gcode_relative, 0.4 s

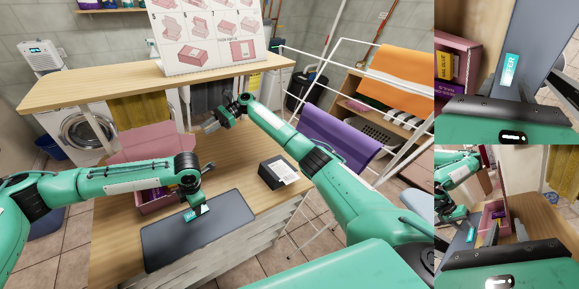R 703 -131 202, -17 92 -34, 98 17 -3, 36. L 450 -26 64, 0 0 -100, -95 -30 0, 52. Base. Camera 137 -24 636, 71 -20 -67, -27 -96 0

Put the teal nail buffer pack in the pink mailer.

T2 G91 G1 X-1.7 Y-0.8 Z-3.3 A0.1 B0.1 C-2.0 S52.0
